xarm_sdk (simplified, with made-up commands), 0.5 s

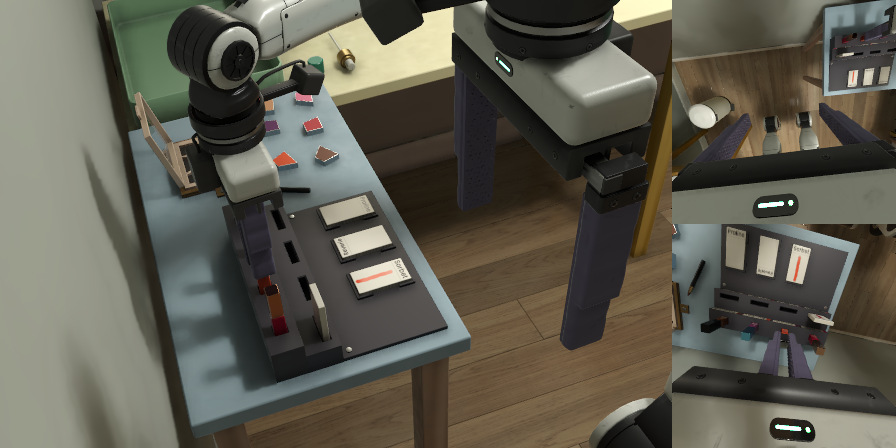R 576 -310 94, 0 0 -100, -3 100 0, 13. L 440 -18 311, 0 0 -100, 0 -100 0, 128. Base. Camera 652 300 691, -19 -71 -68, -94 34 -9
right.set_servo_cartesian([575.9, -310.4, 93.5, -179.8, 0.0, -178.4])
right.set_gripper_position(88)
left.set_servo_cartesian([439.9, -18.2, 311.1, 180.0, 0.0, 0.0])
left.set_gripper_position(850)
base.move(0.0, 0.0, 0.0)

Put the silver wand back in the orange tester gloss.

right.set_servo_cartesian([575.8, -310.4, 92.5, -179.8, 0.1, -179.3])
right.set_gripper_position(175)
left.set_servo_cartesian([440.0, -18.3, 311.0, 180.0, 0.0, 0.0])
base.move(-0.1, 0.0, 0.0)
